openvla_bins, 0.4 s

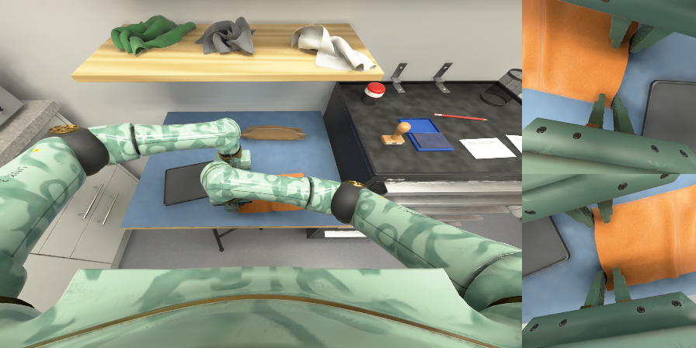R -77 95 579, 6 38 92, 100 -9 -2, 16. L -80 16 630, 8 59 81, -100 9 3, 15. Base. Head 0 58. Camera 1381, 0 -53 -85

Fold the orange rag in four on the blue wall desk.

132 126 126 126 121 132 73 131 126 125 128 120 133 73 128 128 128 128 128
